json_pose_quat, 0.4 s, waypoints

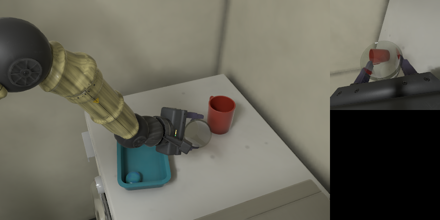R 701 -342 116, 74 -43 -51, -61 -13 -78, 70. Camera 126 -511 719, 68 31 -66, 42 -91 0
{"arm": {"position": [0.701, -0.342, 0.116], "rotation": [0.150, -0.585, 0.643, -0.470], "gripper": 0.070}}

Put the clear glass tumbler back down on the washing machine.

{"arm": {"position": [0.719, -0.397, 0.112], "rotation": [-0.016, -0.756, 0.467, -0.458], "gripper": 0.060}}
